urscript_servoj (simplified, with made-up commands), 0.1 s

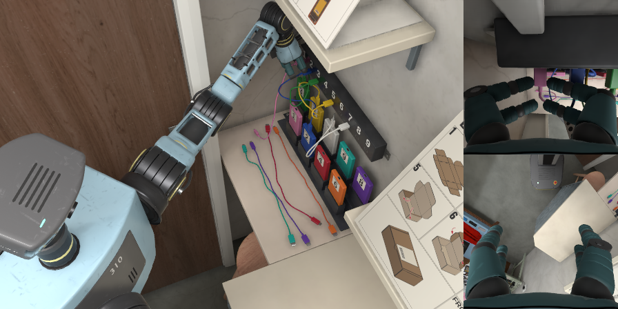R joints 150 29 -103 96 144 -103 -23, 330 -81 565, 0 0 -100, 0 100 0, 112, tips 19 -66 131, 19 66 131, -19 66 131, -19 -66 131. L joints -25 63 90 56 32 -101 63, 108 828 287, 13 25 -96, 76 -65 -6, 15, tips 19 15 108, 19 -16 109, -19 -11 107, -19 11 107. Torso joints 849. Base. Camera 502 -124 1240, -34 50 -80, 87 49 -6
right: servoj([2.6221, 0.5040, -1.7894, 1.6678, 2.5104, -1.8005, -0.3983])
right: rq_move(0)
right: set_thumb([0.019, -0.066, 0.131])
right: set_index([0.019, 0.066, 0.131])
right: set_middle([-0.019, 0.066, 0.131])
right: set_ring([-0.019, -0.066, 0.131])
left: servoj([-0.4295, 1.0969, 1.5793, 0.9817, 0.5529, -1.7549, 1.0998])
left: rq_move(222)
left: set_thumb([0.019, 0.015, 0.108])
left: set_index([0.019, -0.016, 0.109])
left: set_middle([-0.019, -0.011, 0.107])
left: set_ring([-0.019, 0.011, 0.107])
set_torso([0.849])
set_base([0.000, 0.000, 0.0000])

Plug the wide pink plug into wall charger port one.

right: servoj([2.6216, 0.5050, -1.7898, 1.6674, 2.5097, -1.8010, -0.3997])
left: servoj([-0.4301, 1.1012, 1.5756, 0.9774, 0.5529, -1.7601, 1.1024])
left: rq_move(199)
left: set_thumb([0.019, 0.020, 0.110])
left: set_index([0.019, -0.020, 0.109])
left: set_middle([-0.019, -0.018, 0.109])
left: set_ring([-0.019, 0.018, 0.109])
